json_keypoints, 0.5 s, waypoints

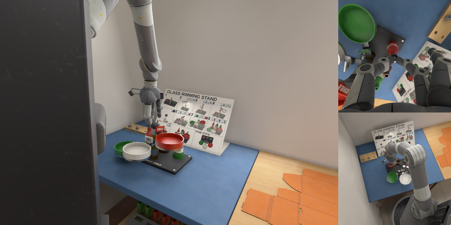R 481 -307 156, 7 -2 -100, 92 -39 8, 2, tips 0 -14 175, 30 95 176, 0 12 177, -30 97 175. Base. Camera -484 -129 499, 92 -26 -29, -26 -96 5
{"arm": {"points": [472.6, -304.5, 276.0, 471.2, -303.1, 155.5, 491.7, -311.8, 157.2], "thumb": [0.0, -13.6, 175.3], "index": [30.3, 94.8, 176.1], "middle": [0.0, 12.0, 177.1], "ring": [-30.3, 97.5, 175.5]}, "base": [0.0, 0.0, 0.000]}

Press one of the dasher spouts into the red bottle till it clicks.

{"arm": {"points": [473.1, -304.5, 286.2, 472.3, -303.2, 165.8, 490.6, -311.0, 167.2], "thumb": [0.0, -6.3, 172.9], "index": [30.3, 94.6, 176.2], "middle": [0.0, -0.1, 172.9], "ring": [-30.3, 97.1, 175.7]}}
